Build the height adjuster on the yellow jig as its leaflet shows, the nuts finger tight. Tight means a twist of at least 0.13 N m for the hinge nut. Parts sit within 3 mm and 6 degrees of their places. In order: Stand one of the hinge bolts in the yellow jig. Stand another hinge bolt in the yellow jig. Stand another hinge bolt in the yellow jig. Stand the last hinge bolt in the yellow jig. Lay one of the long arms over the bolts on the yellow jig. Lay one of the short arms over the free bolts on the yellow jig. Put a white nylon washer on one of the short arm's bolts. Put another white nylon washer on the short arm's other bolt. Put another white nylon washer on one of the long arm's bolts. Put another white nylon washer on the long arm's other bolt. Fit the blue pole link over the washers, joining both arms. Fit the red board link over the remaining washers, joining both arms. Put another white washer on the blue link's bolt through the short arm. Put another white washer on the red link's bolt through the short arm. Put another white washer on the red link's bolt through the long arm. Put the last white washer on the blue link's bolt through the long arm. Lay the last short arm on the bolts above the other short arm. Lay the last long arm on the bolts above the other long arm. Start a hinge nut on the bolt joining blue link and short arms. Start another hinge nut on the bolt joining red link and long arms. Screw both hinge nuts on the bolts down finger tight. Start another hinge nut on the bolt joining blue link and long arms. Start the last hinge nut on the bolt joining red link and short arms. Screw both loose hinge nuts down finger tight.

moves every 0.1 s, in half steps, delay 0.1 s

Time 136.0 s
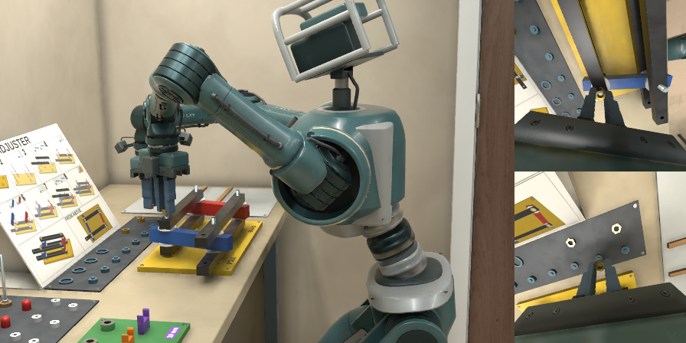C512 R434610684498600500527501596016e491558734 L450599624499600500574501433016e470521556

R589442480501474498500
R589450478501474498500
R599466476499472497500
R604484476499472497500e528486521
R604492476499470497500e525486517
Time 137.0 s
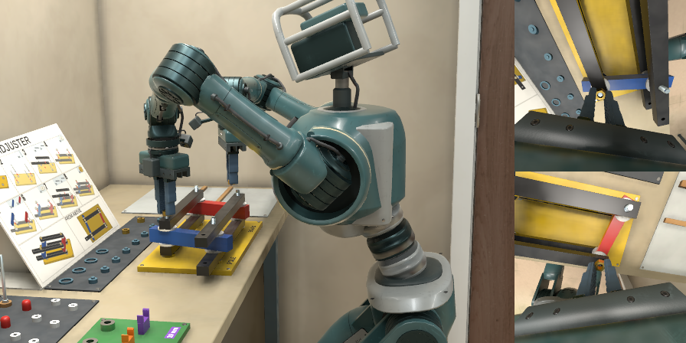C512 R485595671499600500477500597016e504550744 L450599624499600500574501433016e470522556

R501506498
hold
hold
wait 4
R498504499
R498506499
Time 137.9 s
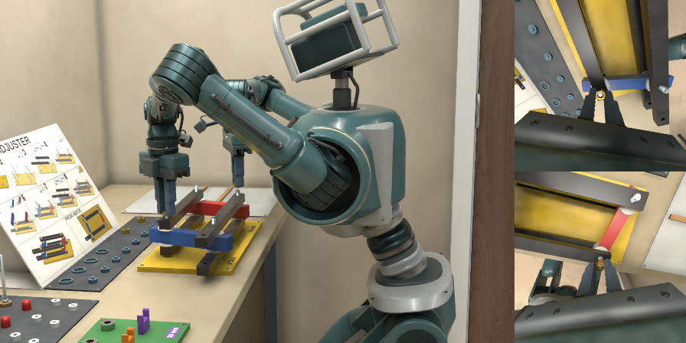C512 R487597671500600499475501597016e503550744 L450599624499600500574501433016e470522556

R498508499
R499512502
R499514502
R500514500
R500512500
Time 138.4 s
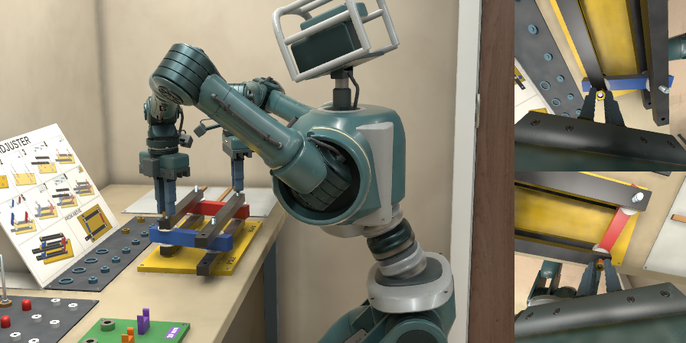C512 R486599671500600499475500597016e503552744 L450599624499600500574501433016e470522556

R498508499
hold
hold
R500506500500546500500 L500506500500546500500
R500506500499592502500e510482503 L500506500500590500500
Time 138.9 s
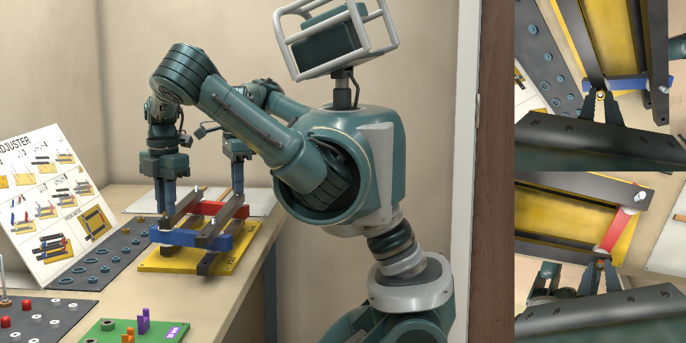C512 R486600671500600499480501598016e503552744 L450599624499600500571501430016e470522556

R500506500500608500500 L500506500500604500500
R499506502498608499500 L500506500500606500500
R497506501500610500500e510480498 L500504500500608500500e486528488
R500506500500612500500 L500504500500608500500
R500506500500612500500 L500504500500610500500
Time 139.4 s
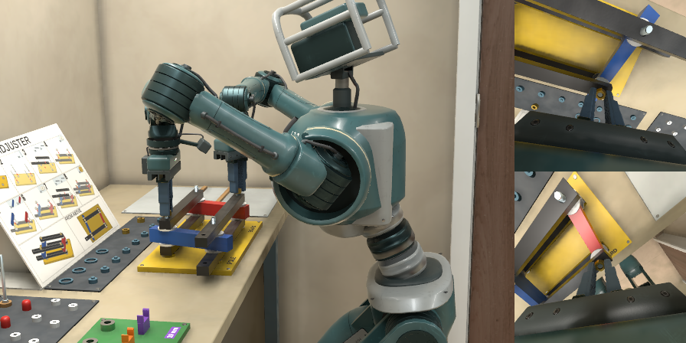C512 R486600671499600499573501568016e505547744 L450599624498600500480500402016e465529553

R499506502500608500500e508478497 L500504500499608497500e486526493
R499506502500610500500 L501504498499608497500
R499506502500610500500 L501504498500606500500
R500506500500610500500e509478496 L501504498500608500500
R502506501501610498500 L500504500498608499500
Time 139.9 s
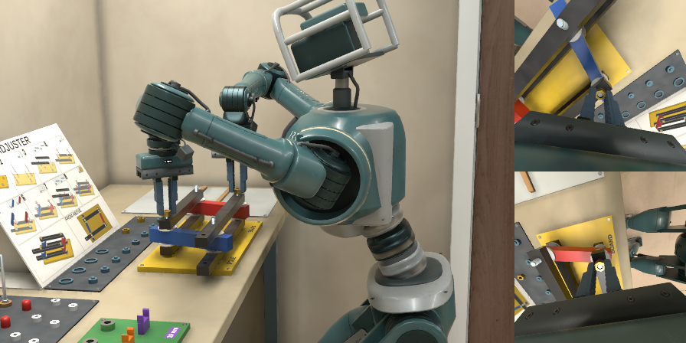C512 R486600671499600499596500472016e507542743 L450599624498600501406499466016e461536551

R502506501501610498500 L500504500498608499500e490522497
R502506501500610500500 L500504500501608498500
R502506501500610500500e511474492 L501504498501606498500e493520496
R502506501501612498500 L501504498500608500500
R502506501501612498500 L500504500500610500500
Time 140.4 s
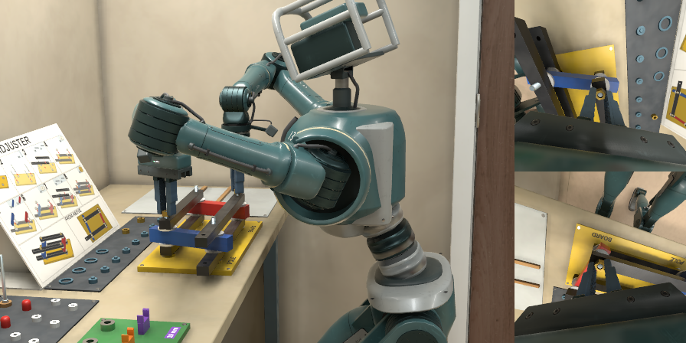C512 R486600671499600500524500403016e510535741 L450599624499600501422499562016e459542550

R502506501501608498500e512474490 L500504500498608499500
R502506501498610499500 L500504500498608499500
R502506501500612500500 L500504500500608500500e496514500
R502506501501610498500 L500504500500608500500
R503506499499610497500e515468483 L500504500500608500500
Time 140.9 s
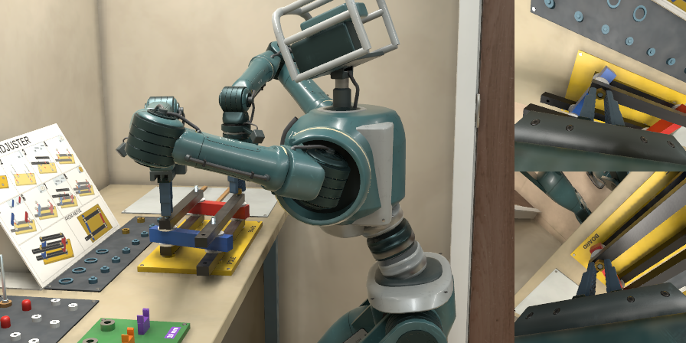C512 R486600671500600500428499431016e514528739 L450599624499600500512500599016e457547550

R503506499498608499500 L500504500498606499500
R503504499500602500500 L500504500498600499500
R500504500501564498500 L500504500501562498500
L500504500501522498500
hold
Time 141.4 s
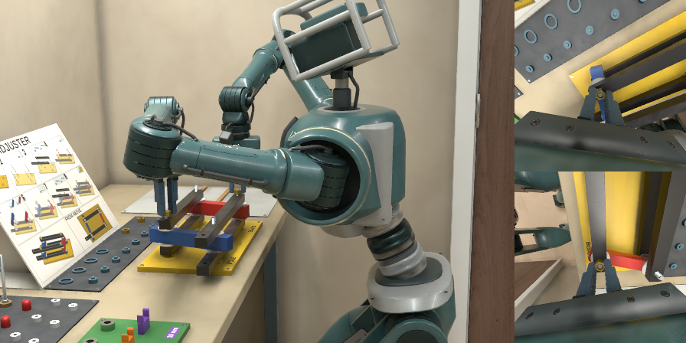C512 R486600671500600499400500503016e518520735 L450599624499600500578501562016e456552550

R502504501500502500500
hold
hold
R500504500499500497510 L500504500500500500510
R500504500499500497509 L500504500500500500509
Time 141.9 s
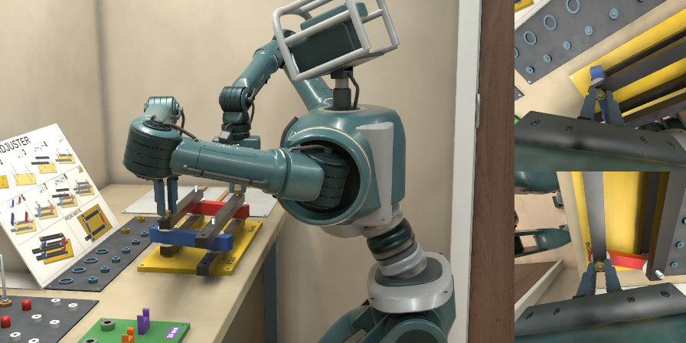C512 R486600671500600499400500504016e518520735 L450599624499600500579501562016e456552550

L499502502
hold
R500500500500492500500 L500498500500494500500
R500500500500456500500 L500500500500456500500e504488497
R500500500500416500500 L500500500500416500500
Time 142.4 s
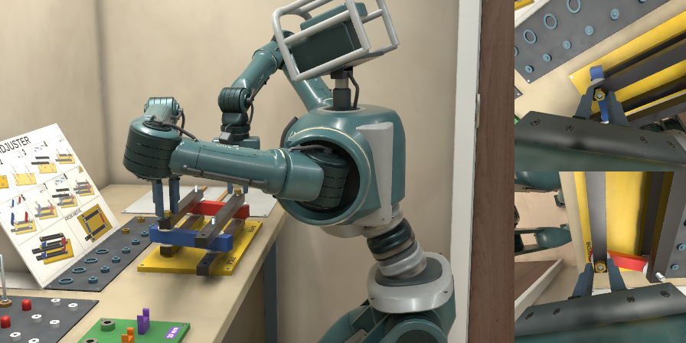C512 R486601671501600499400501496025e517521735 L450600624499600500575501567025e456552550

R500502500500398500500 L500500500500398500500
R500502500500396500500e487526513 L500500500500396500500e505482498
R500500500500396500500 L500500500500396500500
R500500500500394500500 L500500500500394500500
R500500500498394499500e489524513 L500502500501394498500e507480499
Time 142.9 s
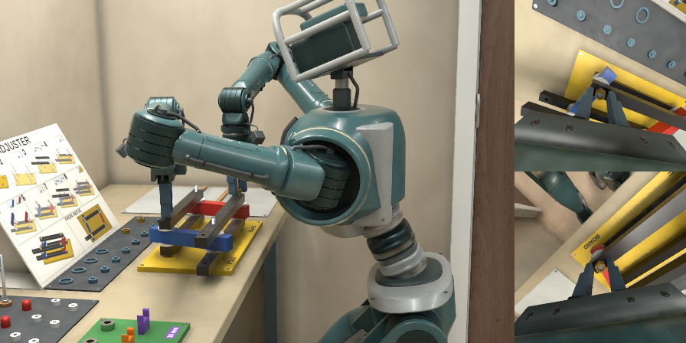C512 R486601671500600500446500416025e513528739 L450600624499600500488500599025e457547550

R500500500498394499500 L500500500500394500500
R500500500499394502500 L500498500500394500500
R500502500499396502500 L500500500500394500500
R500500500500396500500e490520506 L498502499500396500500e509478500
R500500500500396500500 L500500500500396500500
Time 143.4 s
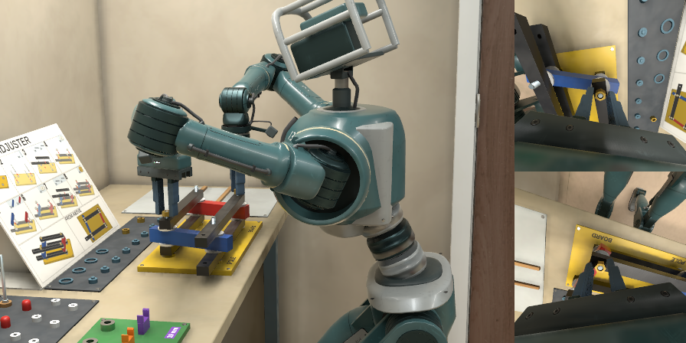C512 R486601671500600500542500409025e510536742 L450600624499600500409499542025e459543550

R500500500500394500500 L500500500500394500500
R500500500500394500500e491520504 L500500500500394500500
R498500499500394500500 L500500500500394500500
R500500500500396500500 L501500498500396500500e513474504
R500502500500396500500 L500500500500396500500
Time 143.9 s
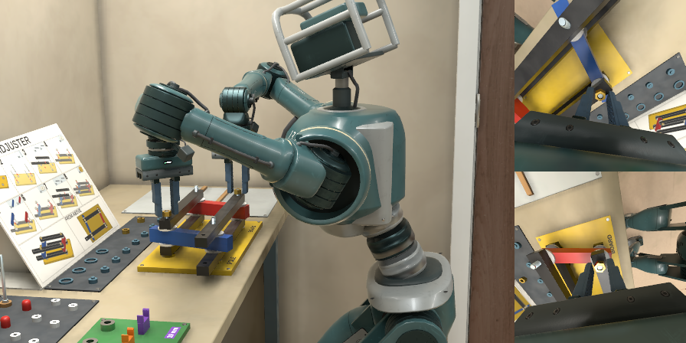C512 R486601671499600500599500487025e507541743 L450600624500600501416500446025e461537551

R500500500500394500500e492518503 L500500500499394502500
R500500500500394500500 L500500500500394500500
R500500500500394500500 L500500500500394500500
R500502500500394500500e495518502 L498500499500394500500
R500500500500396500500 L498500499500396500500e519470512
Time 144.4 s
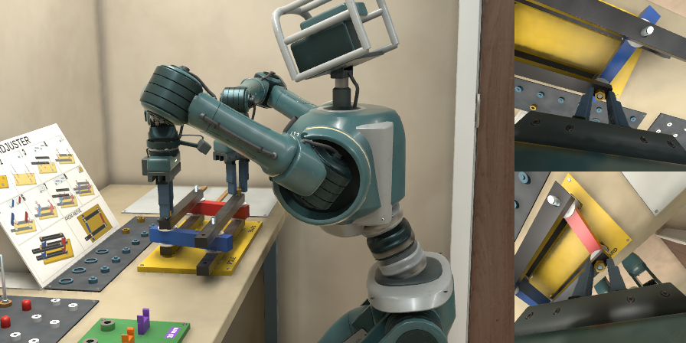C512 R486601671499600499563501577025e505548744 L450600624499600500501500400025e465530552

R500500500500396500500 L500500500500396500500
R500500500500396500500 L500498500500396500500
R500500500500396500500e492518498 L500500500500394500500
R500500500500402500500 L500500500500402500500
R500500500500440500500 L500500500500440500500
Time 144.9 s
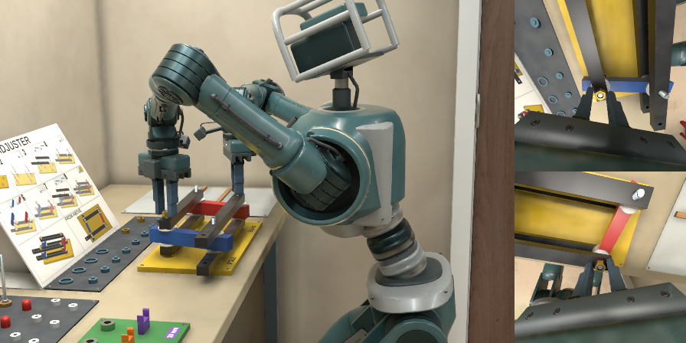C512 R486601671500600499469501595025e503553745 L450600624499600500585501447025e470522556

R500502500500480500500
L500500500500498500500
R500500500500500500482 L500500500500500500482
hold
hold
